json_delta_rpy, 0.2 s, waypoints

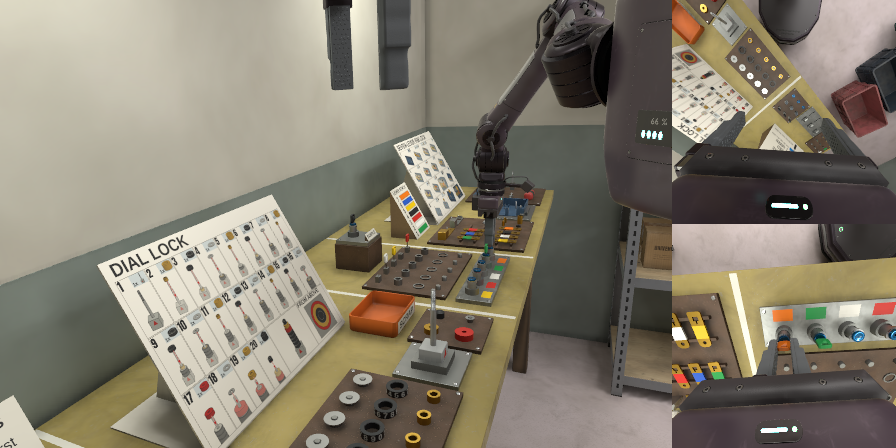R -61 -641 58, 0 -1 -100, 68 74 0, 18. L 513 -3 475, 0 0 -100, 0 100 0, 110. Base. Camera 674 413 471, -28 -92 -27, -95 31 -6

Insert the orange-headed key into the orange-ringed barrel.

{"right": {"position": {"x": -0.1, "y": -1.1, "z": -1.2}, "rotation": {"roll": 0.1, "pitch": 0.1, "yaw": 0.1}, "grip": 0.32}, "left": {"position": {"x": -0.5, "y": -3.8, "z": 0.6}, "rotation": {"roll": 0.1, "pitch": 0.0, "yaw": 0.0}}, "base": {"forward": -0.1, "left": -0.2, "turn_left": 0.0}}
